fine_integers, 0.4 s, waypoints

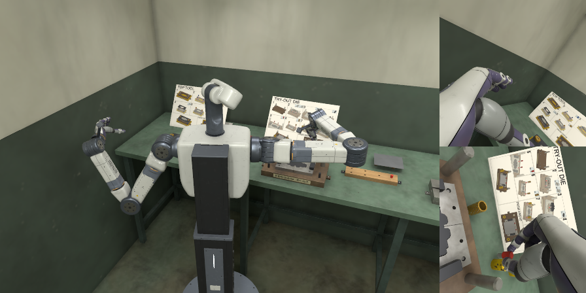R 456 -488 191, 13 -36 -92, 94 35 0, 2, tips 15 35 124, 16 59 125, 7 45 63, -11 43 56, -22 42 51. L 269 519 355, 84 -49 -23, -54 -79 -28, 96, tips 15 12 123, 21 -106 124, 4 -106 125, -13 -107 122, -28 -104 102. Base. Camera -1170 -144 1075, 86 9 -50, 9 -100 -3
45639,-48812,19092,15997,23032,-3173,168,1523,3519,12383,1592,5879,12516,674,4494,6267,-1050,4261,5573,-2189,4197,5057,26857,51883,35455,21623,-9416,18451,9600,1500,1196,12309,2111,-10565,12424,396,-10618,12530,-1257,-10691,12154,-2816,-10437,10222,0,0,0

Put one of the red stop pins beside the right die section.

46377,-45390,11547,15667,23280,-3056,0,1615,4248,12182,1655,5263,12266,670,4493,6255,-1022,4251,5580,-2138,4161,5113,26843,51868,35469,21619,-9418,18454,9600,1500,1195,12310,2112,-10563,12425,396,-10616,12531,-1257,-10692,12154,-2816,-10436,10223,1,1,4
